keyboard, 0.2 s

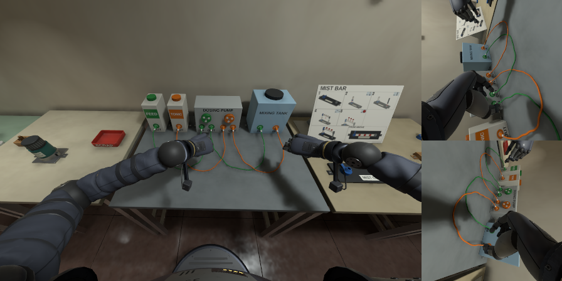R 343 457 374, 23 75 62, -94 0 35, 19, tips 15 23 124, 15 70 125, 7 44 74, -10 40 66, -21 39 59. L -42 458 380, -20 74 64, -95 1 -31, 19, tips 15 -24 125, 16 -70 126, 6 -44 74, -10 -40 67, -21 -39 60. Base. Head 0 47. Camera 589, 0 73 68, 100 0 0

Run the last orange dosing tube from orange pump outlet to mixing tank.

esc
